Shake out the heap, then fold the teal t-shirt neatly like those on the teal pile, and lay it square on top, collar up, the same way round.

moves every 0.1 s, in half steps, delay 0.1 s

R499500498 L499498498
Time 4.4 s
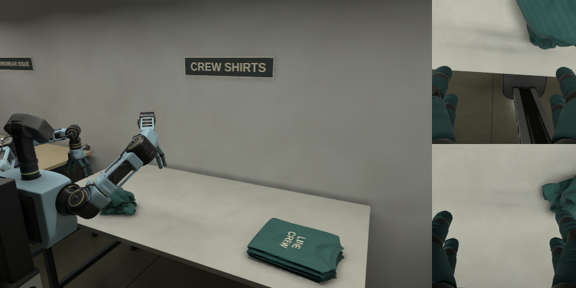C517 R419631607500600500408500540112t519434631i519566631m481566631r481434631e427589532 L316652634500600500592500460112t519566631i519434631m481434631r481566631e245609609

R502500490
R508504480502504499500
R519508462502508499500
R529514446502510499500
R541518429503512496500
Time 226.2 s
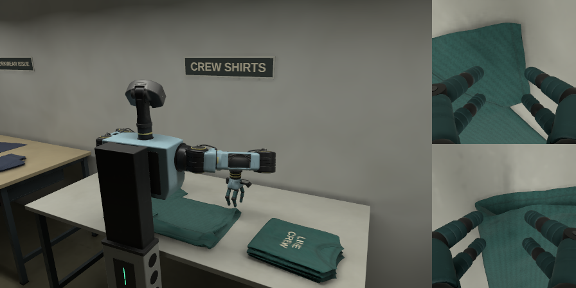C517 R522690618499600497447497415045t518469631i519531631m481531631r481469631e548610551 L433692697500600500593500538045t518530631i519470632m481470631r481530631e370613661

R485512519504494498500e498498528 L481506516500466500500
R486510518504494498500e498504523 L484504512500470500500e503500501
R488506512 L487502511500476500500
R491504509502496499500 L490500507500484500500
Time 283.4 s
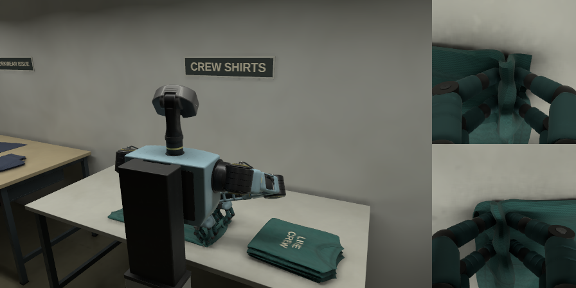C517 R485708560500600500411500545007t518486629i519509627m481511628r481489628e557635543 L506708601500600500589500455009t519515629i519490627m481490628r481513629e436624603

Rt500499501i500502502m500500501r500500501 Lt500500501i500498502m500499502r500500501
Ri500503502m500501501r500499501 Lt500501501i500497502m500498502r500501501
Rt500499501m500501501r500498501 Li500497502m500498502
Rt500497501i500505502m500504501r500496501 Lt500502501i500495502m500495502r500503501
Rt500494501i500510502m500508502r500492502 Lt500505501i500491502m500491502r500506501
R500504500t500492501i500513502m500511502r500489502 Lt500506501i500488502m500488502r500508501
Rt500492501i500512502m500511502r500489502 L498506501t500506501i500489502m500488502r500508501
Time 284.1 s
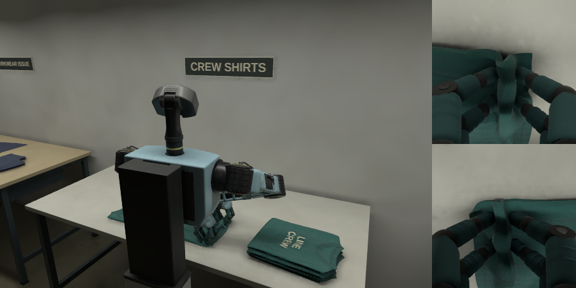C517 R485708560500600500411500545014t518483630i519513629m481514629r481486629e557635543 L507708601500600500589500454017t519519631i519486629m481487629r481517630e436624603

Rt500494501i500511502m500510502r500489502 L498506501t500505500i500489502m500488502r500507501
Rt500495501i500509501m500509501r500490501 Lt500504500i500490502m500488502r500506501
Ri500509501m500508501r500491502 L497506499i500491502m500489502r500505501
Rt500499501i500504501m500503501r500496501 Li500495502m500494502r500502501
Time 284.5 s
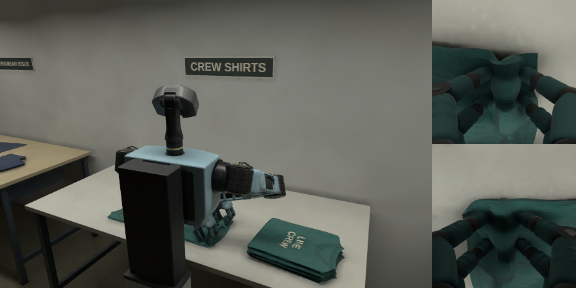C517 R485708560500600500411500545030t518476631i519523630m481523631r481478630e557635543 L507708601500600501589500454030t519524631i519478630m481479630r481523631e436624603

Rt500508498i500487497m500487497r500512497 L497506499t500491498i500512497m500511498r500486496
R499506498t500518494i500472490m500472490r500527490 Lt500481493i500527489m500527489r500471488
Rt500526488i500461479m500461479r500538480 Lt500473488i500538479m500538479r500461478
R499502498t500520491i500470484m500470483r500529484 L499502498t500479491i500530483m500531483r500470483
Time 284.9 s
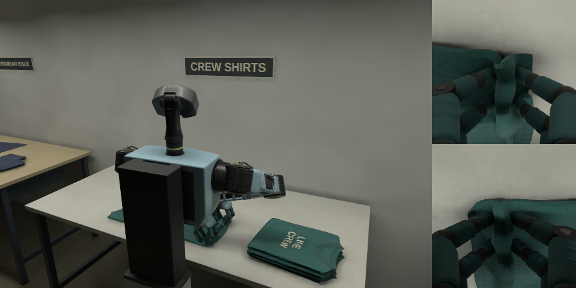C517 R485708560500600500411500545006t518486628i519509627m481510627r481490627e557635543 L506709601500600500589500455008t519514628i519490627m481489627r481510627e436624603

R499500498t500513496i500483492m500480490r500520491 L499500498t500486495i500520490m500522489r500478489
R499502498t500507499i500490497m500487496r500512496 L499502498t500489497i500516494m500518493r500483493
R499506498t500504500i500495499m500492498r500508498 L499504498t500492498i500512496m500514495r500486495
Rt500502500i500497500m500495499r500505499 L499506498t500495499i500508498m500509497r500491497
Rt500501500i500499500m500497499r500503500 Lt500497500i500505500m500506499r500494499
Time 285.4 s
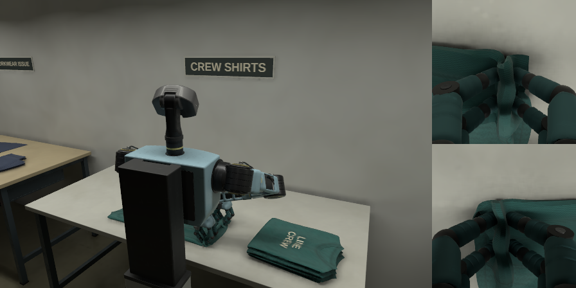C517 R485708560500600500411500545005t518487629i519509628m481510628r481489628e557635543 L506708601500600500589500455007t519513629i519490628m481490628r481511628e436624603

Rt500500501i500500501m500498500r500502501 Li500504499m500505499
Rt500500501i500501501m500500501r500500501 Lt500496499
Rt500497502i500506503m500505502r500495502 L499506498t500494498i500507497m500509497r500491496
R502506499t500503499i500496499m500495499r500505499 Lt500488495i500516493m500517493r500482492
Rt500509496i500486494m500485493r500515494 Lt500483492i500523487m500524487r500475486
R502506499t500518492i500474486m500473485r500526486 L499504498t500478489i500530481m500531481r500469480
Rt500522488i500469479m500468478r500532479 Lt500478488i500530480m500531480r500468479
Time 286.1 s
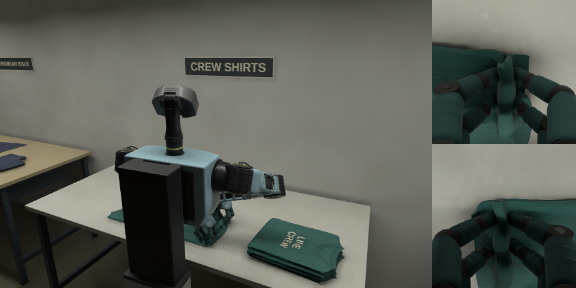C517 R485708560500600500411500545005t518487629i519509629m481510629r481490629e557635543 L506708601500600500589500454007t519513629i519491628m481490628r481511629e436625603

R499504498t500522488i500469479m500467478 Lt500478488i500530480m500531479
Rr500532479 L499506498r500468478
hold
R499506498r500532478
L499504498
hold
hold
L499506498
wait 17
R500498500 L500498500
R500490500 L500492500
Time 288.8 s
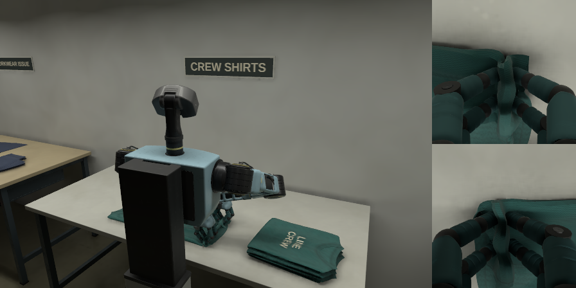C517 R485708560500600500411500545003t518488629i519507628m481509629r481491629e557635543 L506708601500600500589500454006t519513629i519491628m481490628r481510629e436624603

R500478500 L500480500
R497466499m500467477 L497466499m500531479
R496456500 L496454500
R494450501500502500500 L492450502
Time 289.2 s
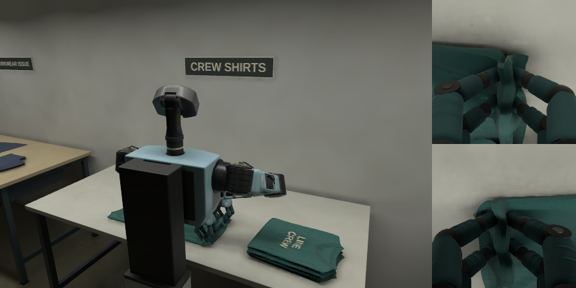C517 R485704561500600500411500545003t519488629i519507628m481509629r481491629e557634543 L506705601500600500589500454006t519513629i519491628m481490628r481510629e435623604

R495450503 L493448503
R493450503 L491448504497500499500
R491450504498500496500 L489448505496500497500
R487450506497498495500 L487450504496500495500
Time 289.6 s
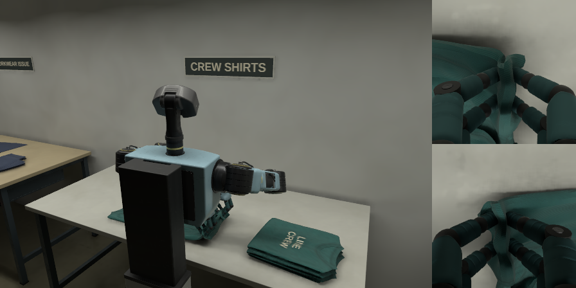C517 R484695561500600500411500546003t518488629i519507628m481509629r481491629e558630544 L505696602501600500589499455006t519513629i519491628m481490628r481510629e432618606

R484450508497500493500 L484450508497500493500
R480452510495500494500 L479452508497500493500
R476454509494500492500 L478452510497500493500
R474454510496500491500 L475454512495500494500
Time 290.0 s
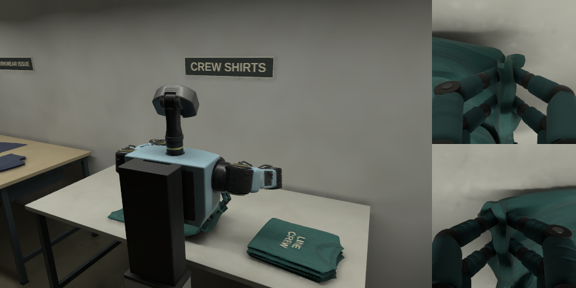C517 R482687563504600498411504546003t519488629i519507628m481509629r481491629e555627548 L503687603505600498589495455006t519513629i519491628m481490628r481510629e426614609

R472454511496500491500 L473454513495502494500
R471454514497500493500 L470454512494500492500
R471460514497500493500 L470460512497500493500
R473464513497500495500 L472466511497500493500
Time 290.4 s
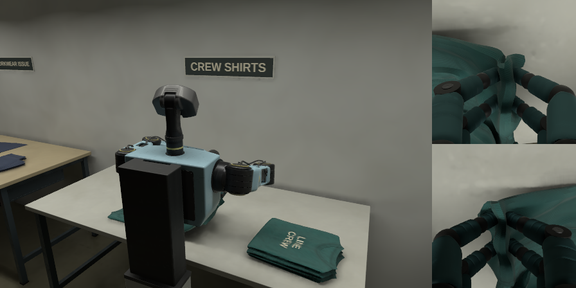C517 R477679565509600495412510546003t519488629i519507628m481509629r481491629e548624554 L498679606510599495589489455006t519513629i519491628m481491628r481510629e418611611

R478472509497500495500 L478472510
R485480505 L484478508496500497500
R490490503
hold
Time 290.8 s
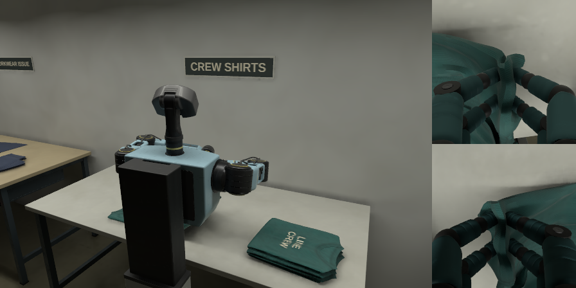C517 R473674567512599493412513546003t519488629i519507628m481509629r481491629e542622557 L494674608513599494588486455006t519513629i519491628m481491628r481510629e412609612

R499498498 L499498498500500500500
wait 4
R501500497
R503500496
hold
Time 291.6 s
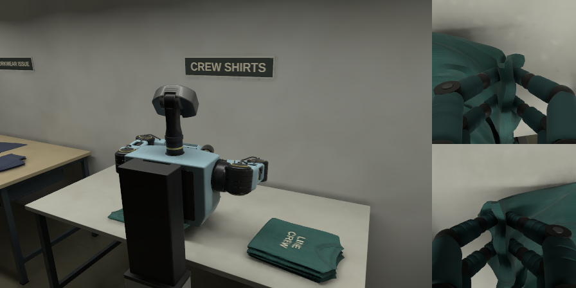C517 R473674567512599493412513546003t519488629i519507628m481509629r481491629e541622557 L494674608512599494588486455006t519513629i519491628m481491628r481510629e411609612

hold
hold
hold
B500505500
B501513500
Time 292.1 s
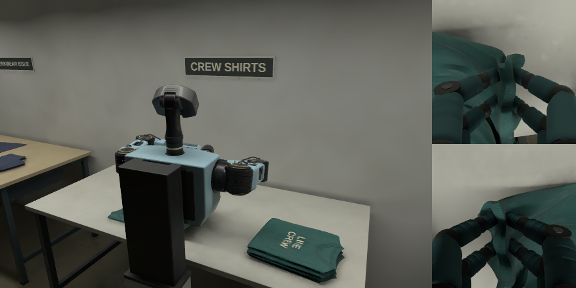C517 R473674567511599493412513546003t519488629i519507628m481509629r481491629e542622557 L494674608512599494588486455006t519513629i519491628m481491628r481510629e411609612

B502524500
L494500501 B502533500
L492500502 B502542500
B503549500
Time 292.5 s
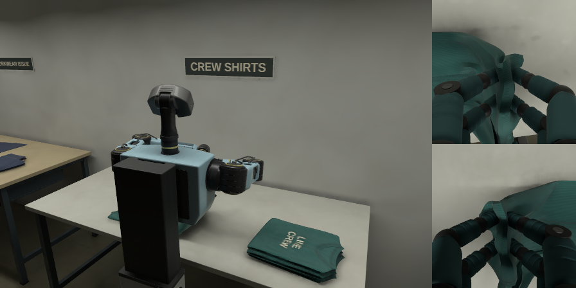C517 R466674571511599494412513546003t519488629i519507628m481509629r481491629e534622561 L487674612512599494588486455006t519513629i519491628m481491628r481510629e403609616

B504555500
B504559501
B504562501
B504564500
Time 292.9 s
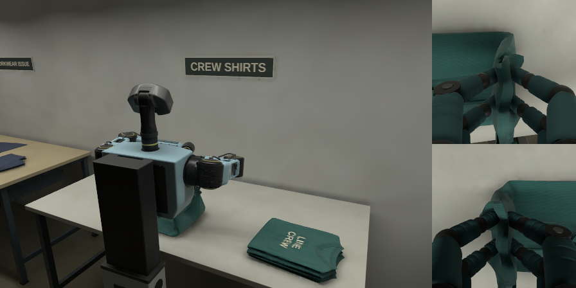C517 R445674582511599493412513546003t519488629i519507628m481509629r481491629e514622572 L466674622512599494588486455006t519513629i519491628m481491628r481510629e383609626

B504565500
B504563500
B504560501
B503555501
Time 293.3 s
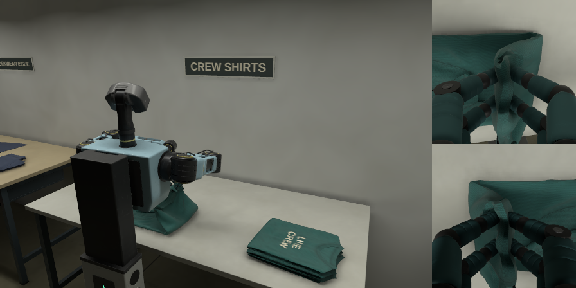C517 R421674594512599493412513546003t519488629i519507628m481509629r481491629e490622584 L441674635513599494588486455006t519513629i519491628m481491628r481510629e359609639

B503549500
B503542500
B502534500
B501525500
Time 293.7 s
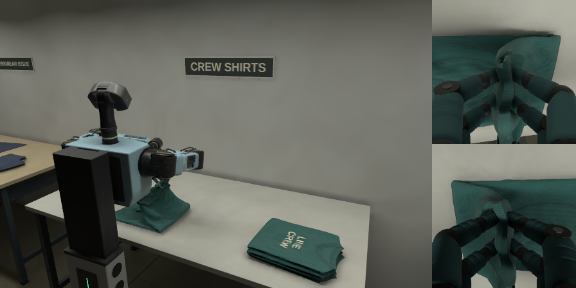C517 R402674604512599493412513546003t519488629i519507628m481509629r481491629e471622594 L422674645513599493588486455006t519513629i519491628m481491628r481510629e340609649

B501515500
hold
hold
hold
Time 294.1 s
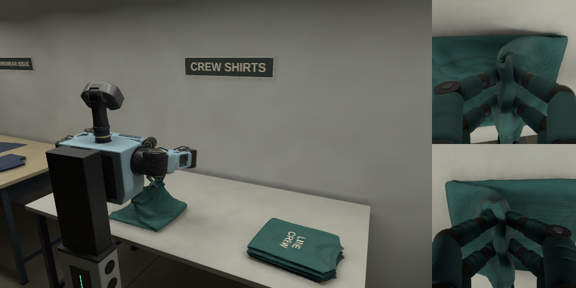C517 R395674608512599493412514545003t519488629i519507628m481509629r481491629e464622598 L416674649513599493588486455006t519513629i519491628m481491628r481510629e334609652

hold
hold
hold
hold
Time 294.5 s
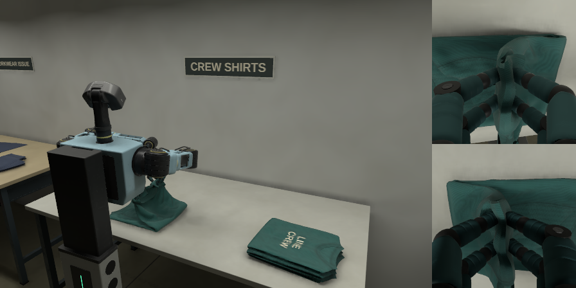C517 R396674607511599493412513546003t519488629i519507628m481509629r481491629e464622598 L416674648512599494588486455006t519513629i519491628m481491628r481510629e334609652

hold
hold
hold
R496502500 L496502500
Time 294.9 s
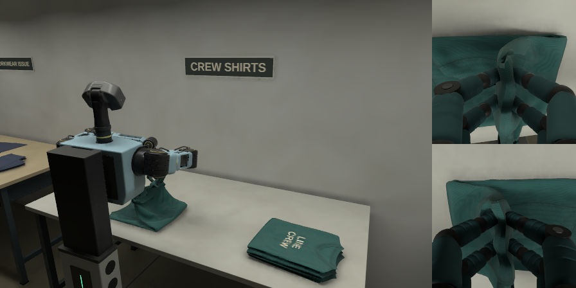C517 R396674607511599493412513545003t519488629i519507628m481509629r481491629e464622598 L416674648512599494588486455006t519513629i519491628m481491628r481510629e334609652

R492508502 L492506502499500498500
R487514506 L487514506
R484520508 L484518508498500496500
R478524510499500498500 L480524510498500496500
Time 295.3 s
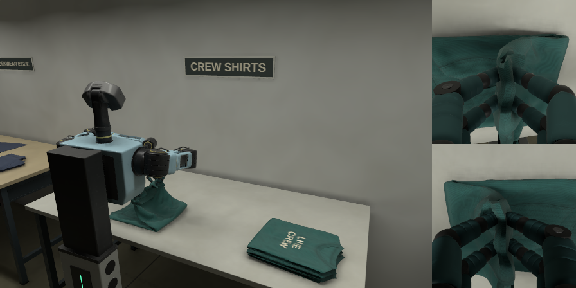C517 R395675608512599493412513545003t519488629i519507628m481509629r481491629e463622598 L415675649513599493588485455006t519513629i519491628m481491628r481510629e332610652

R477528511 L478528510497500495500
R475530512501500497500 L477532511497502495500
R475532512 L477532513497502495500
R477534513 L477532513499500494500
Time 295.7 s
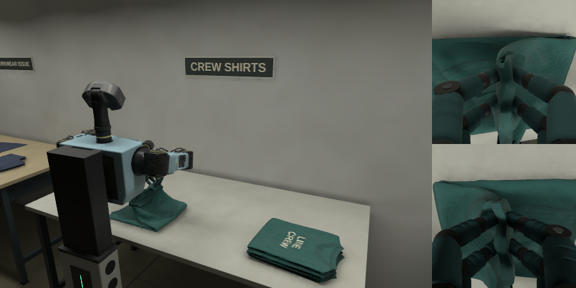C517 R391680610513599493412515546003t519488629i519507628m481509629r481491629e458624599 L412680651516598492588482455006t519513629i519491628m481491628r481510629e328612651

R477534511500500500500 L478532510499500494500
R478534510 L478532510
R478534510499500498500 L478532510498500496500
R480534510 L480534510498500496500
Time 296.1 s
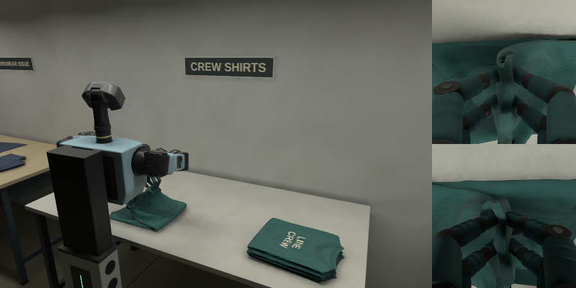C517 R386686613514599492412516546003t519488629i519507628m481509629r481490629e453627599 L408686653519598491587479455006t519513629i519491628m481491628r481511629e323615651

R480534510 L481534511498500496500
R480536510 L482534509498500496500
R482536509 L482534509498500496500
R484534508502500499500 L484532508498500496500
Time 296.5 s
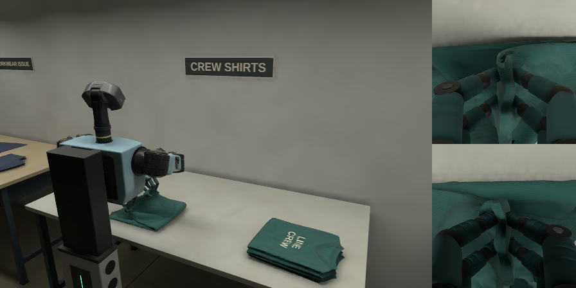C517 R383693615515599492413517546003t519488629i519507628m481509629r481490629e448629599 L404692656521597490586477455006t519513629i519491628m481491628r481511629e320618650

R485530505 L486530507498500496500
R488524503 L489522505
R493516503 L492516502
R496508502 L497508499499500498500
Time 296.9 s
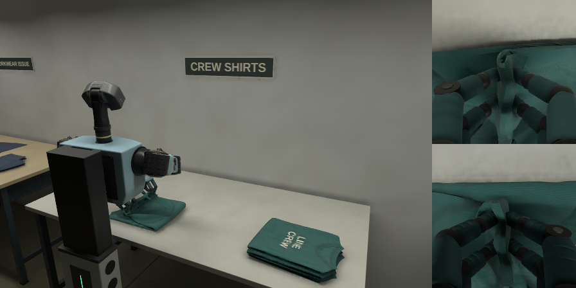C517 R380698617515598492413517546003t519488629i519507628m481509629r481490629e444631599 L402698657522597488586475456006t519513629i519491628m481491628r481511629e318620649

R499504498
hold
hold
R501498497
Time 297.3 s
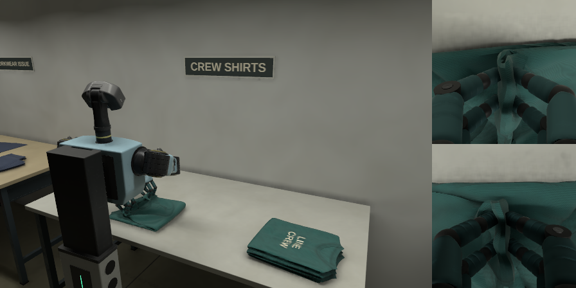C517 R379700617515599492413517546003t519488629i519507628m481509629r481490629e443632599 L401699657523597488586474456006t519513629i519491628m481491628r481511629e318621649

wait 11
Rm500468478 Li500529481m500530480r500468478
Rt500515492i500479487m500476486r500524486 Lt500484492i500521488m500522487r500476486
Rt500502499i500497498m500495497r500505497 Lt500497499i500503499m500504498r500494497
Rt500492502i500512503m500510502r500491502 Lt500507502i500490503m500490503r500508502
Rt500491502i500514503m500512502r500488502 Lt500508502i500487503m500488503r500510502
Rt500491502i500515503m500513502r500488502 Lt500508502i500487503m500488503r500511502
Rt500496501i500508501m500507501r500493501 Lt500504501i500493502m500493501r500507501
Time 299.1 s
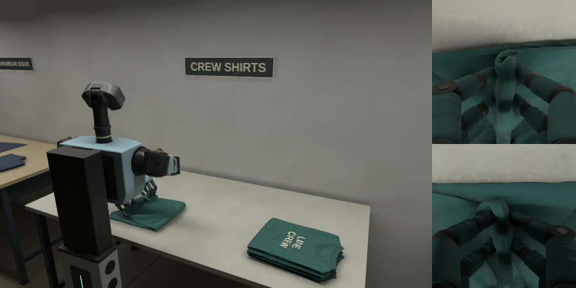C517 R379700617515599492413517546016t518482631i519515630m481515630r481485630e443632599 L401699657523597488586474456018t519518631i519484630m481484630r481516630e318621649

Rt500499500i500502500m500502500r500498500 Lt500501500i500498501m500498500r500502500
Rt500501500 Li500501500
Rr500501500 Lt500499500m500501500
Ri500499500 Lt500499500r500499500
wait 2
R497500499501500502500 L502500499502500504500
R494500501503500505500 L500500500505500506500
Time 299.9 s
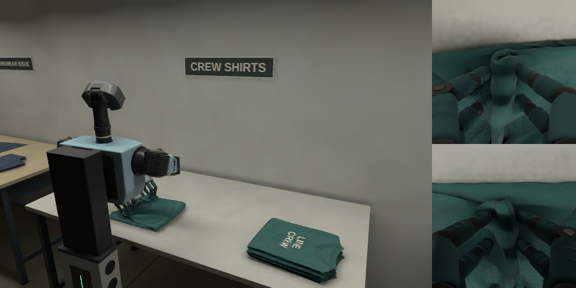C517 R379700617515599492413517546026t518479631i519521631m481521631r481479631e443632599 L401699657523597488586474456026t519521631i519479631m481479631r481521631e318621649

R488500503504498509500 L496502502507500510500
R486500507507498514500 L492502502509500514500
R480502510509500518500 L487502504510500520500
R477504511511500519500 L483502506511500523500
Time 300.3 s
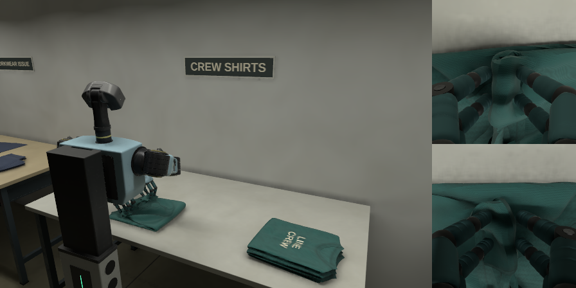C517 R377700618509599495411511545026t518479631i519521631m481521631r481479631e444632599 L400699658517598492587481455026t519521631i519479631m481479631r481521631e320620649

R475504512512500521500 L480502510514500524500
R473502513513500523500 L480502510513500523500
R470502512511500523500 L477502511513500523500
R467504514511500523500 L476504509514500524500
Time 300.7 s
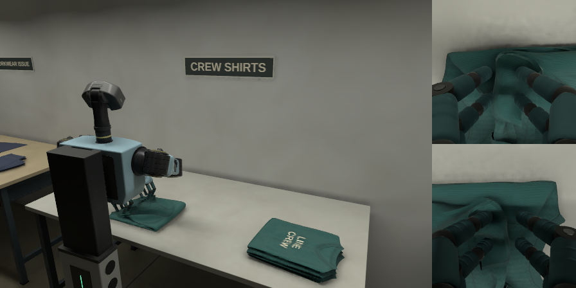C517 R372701621497600502411496546026t518479631i519521631m481521631r481479631e446634598 L396700660503600499589497454026t519521631i519479631m481479631r481521631e323619650

R468504516510500522500e505504497 L473502513514500524500
R466504517513500523500e505506496 L469504515512500525500
R466502517513500523500 L466502517511500523500
R467502514513500523500 L461504516512500525500
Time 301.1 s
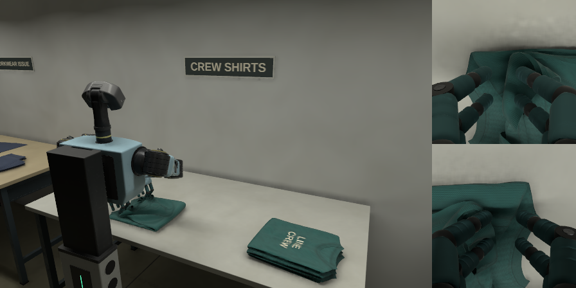C517 R366701624484598508413482545026t518479631i519521631m481521631r481479631e447635597 L391701663489599506588513454026t519521631i519479631m481479631r481521631e326617651

R469498513510500522500 L461502516514500524500
R470492512510500520500 L463500516514500524500
R474480510510500517500 L466490517512500521500
R478470509509500514500t500498500i500501500m500501500r500498500 L469480513510500517500t500501500m500499500r500501500
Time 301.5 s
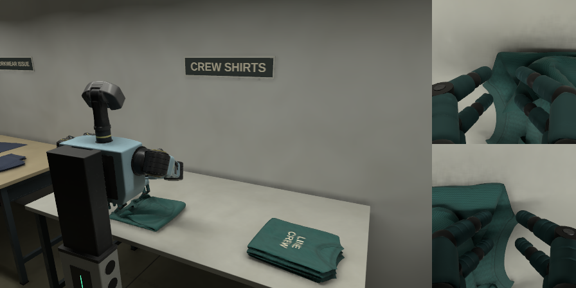C517 R360701627472595514416469544026t518479631i519521631m481521631r481479631e447637596 L384701667475596513585528456026t519521631i519479631m481479631r481521631e328616651

R487464504505500506500 L476470509506500513500
R496464500500500500500t500497500i500503500m500503500r500497500 L485464505t500503500i500498500m500498500r500503500
R502464495497500495500 L496460500501500502500m500498500
R505464493497500493500t500497500i500504500m500504500r500497500 L502460495498500496500t500504500i500496500m500497500r500504500
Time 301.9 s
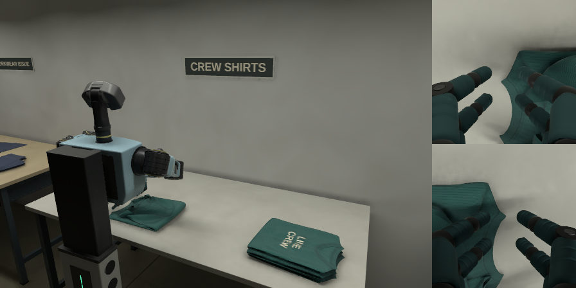C517 R357695628469594516417465543030t518477631i519523631m481523631r481477631e447636596 L379696669469594517583535457028t519523631i519478631m481478631r481522631e328614651

R509466491496500491500 L507462492497500493500m500497500
R514466491496500491500t500497500i500504500m500504500r500496500 L511462490494500492500t500503500i500496500m500496500r500504500
R519466489496500491500 L517462490494500492500e496478502
R524466486496500491500t500496500i500504500m500503500r500496500 L523462487496498491500t500503500i500496500m500496500r500504500e501480502
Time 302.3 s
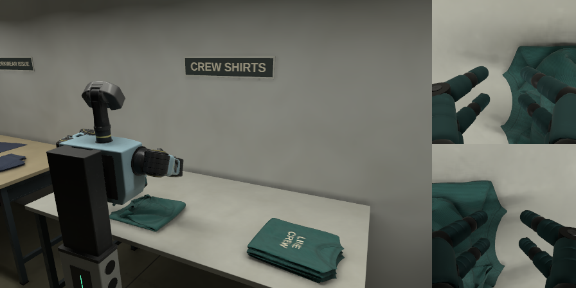C517 R359689627474595514415470544036t518474631i519526631m481527631r481474631e447633598 L381690668473595515584531456036t519526631i519474631m481474631r481526631e325611651

R532466483496500491500 L529464482496500491500
R534466479494500492500t500497500i500503500m500503500r500497500 L536464478496500491500t500504500i500496500m500496500r500503500
R536470478494500492500e526478503 L539466475495500494500
R538474477497500493500t500498500i500502500r500498500 L540470476497500493500r500502500
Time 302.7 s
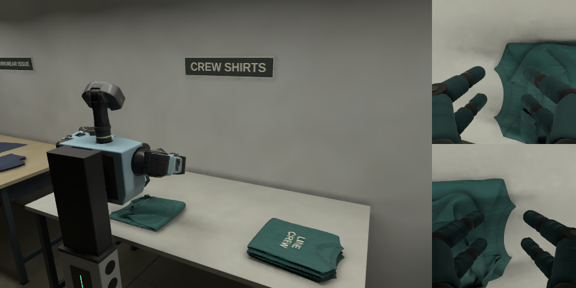C517 R364683624478597511414475544043t518470631i519530631m481529631r481471631e450630599 L386684665478597512586525456043t519530631i519471631m481471631r481529631e325608652

R533478482497500495500 L536476478497500495500
R528484484497500495500m500501500 L530482483497500495500
L519488489
R508496494
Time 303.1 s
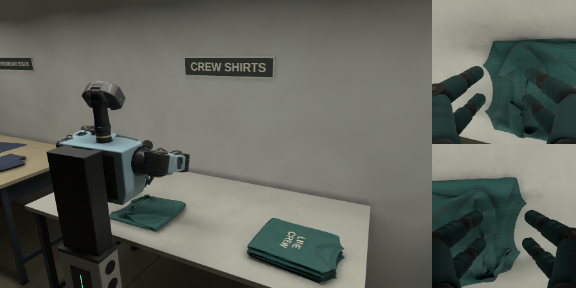C517 R370680621481598510413479545046t518469631i519531631m481531631r481469631e454627599 L392680662481598510587522455045t519531631i519469631m481469631r481531631e328607652

hold
hold
hold
B499500497
B498500487
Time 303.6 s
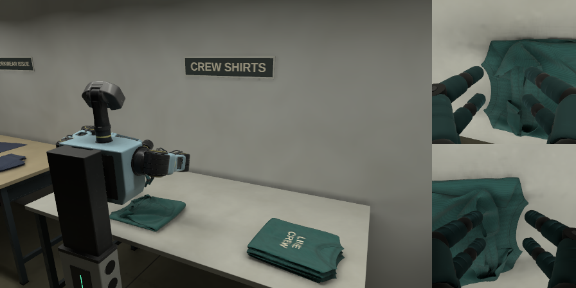C517 R370680621482598509413480545046t518469631i519531631m481531631r481469631e455627599 L393679661482598510587521455045t519531631i519469631m481469631r481531631e329607652

B496501472
B493502458
B491502446
B490503436
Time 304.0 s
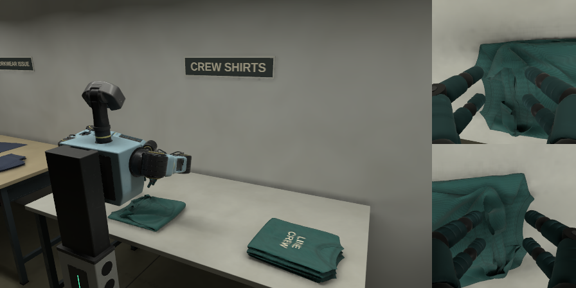C517 R375680620483598510416480551046t518469631i519531631m481531631r481469631e458627592 L400680659482598511583521449045t519531631i519469631m481469631r481531631e336607654

B489503429
B488503425
B488503425
B489503429
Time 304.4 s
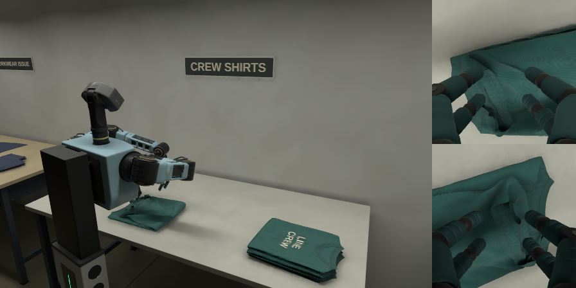C517 R388680616485598514428480567046t518469631i519531631m481531631r481469631e463627571 L420679649485598515571521433045t519531631i519469631m481469631r481531631e356607657

B490503435
B491503443
B493502455
B495501469
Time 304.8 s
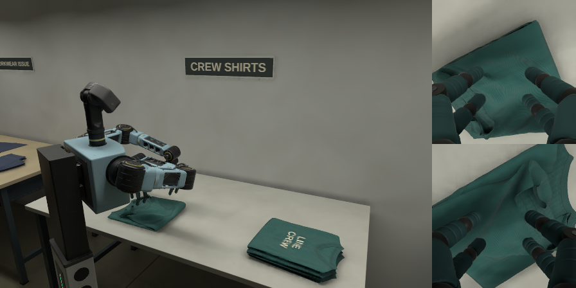C517 R398680609488598516443480579046t518469631i519531631m481531631r481469631e463627551 L436679635488598517557521421045t519531631i519469631m481469631r481531631e375607655

B497500484
hold
hold
B500500500
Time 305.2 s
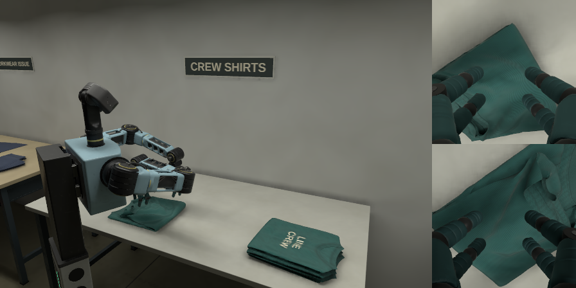C517 R401680606489598517448480583046t518469631i519531631m481531631r481469631e463627545 L441679630489598518552521417045t519531631i519469631m481469631r481531631e381607654

R505502493500496500500 L502502499500496500500
R514504487499492498500 L504504498499492498500
R524510482499486498500 L509510500499486498500
R533514477498482496500 L513514500496482497500
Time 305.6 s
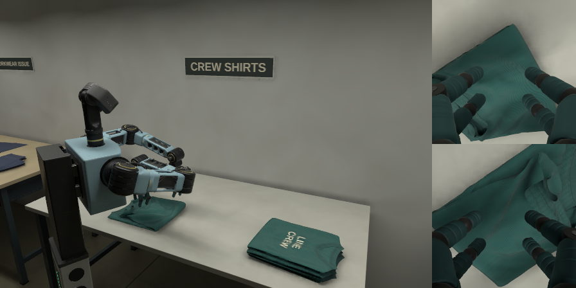C517 R402680606489598516446480582046t518469631i519531631m481531631r481469631e464627544 L441680630489598517554521418045t519531631i519469631m481469631r481531631e381607654

R542520473496476497500 L517520503496476495500
R549522468496472495500 L520522504496472495500
R552522464496470495500 L520522504496470495500
R553524463496470495500t500502500i500498500m500499500r500501500 L520522504496470495500t500499500m500501500r500499500
